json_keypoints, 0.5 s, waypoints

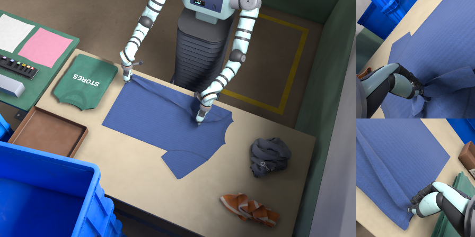R 508 -296 828, -42 1 -91, 91 -1 -42, 1, tips 13 31 105, 18 44 106, 3 45 105. L 617 192 832, -20 0 -98, -98 1 20, 0, tips 12 -31 105, 17 -44 106, 4 -45 105. Base. Camera 1601 354 2671, -45 -13 -88, -37 93 5
{"right": {"points": [558.9, -296.3, 937.3, 498.8, -295.4, 832.9, 517.7, -295.6, 824.1], "thumb": [12.6, 30.9, 104.7], "index": [18.0, 44.0, 105.8], "middle": [3.1, 44.6, 105.0]}, "left": {"points": [641.0, 191.7, 949.9, 606.8, 192.0, 834.4, 626.5, 191.8, 830.3], "thumb": [11.9, -31.4, 104.6], "index": [17.3, -43.5, 105.7], "middle": [3.9, -44.6, 104.5]}, "base": [0.0, 0.0, 0.000]}

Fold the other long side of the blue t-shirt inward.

{"right": {"points": [558.9, -296.3, 937.2, 482.7, -295.3, 840.4, 533.7, -295.8, 816.6], "thumb": [13.0, 14.8, 104.4], "index": [17.4, 64.5, 105.6], "middle": [3.6, 63.6, 105.7]}, "left": {"points": [641.1, 191.7, 949.8, 589.4, 192.3, 838.0, 643.9, 191.7, 826.7], "thumb": [12.9, -14.8, 104.8], "index": [17.5, -63.0, 105.2], "middle": [3.4, -63.0, 105.2]}, "base": [-0.2, 0.0, 0.000]}
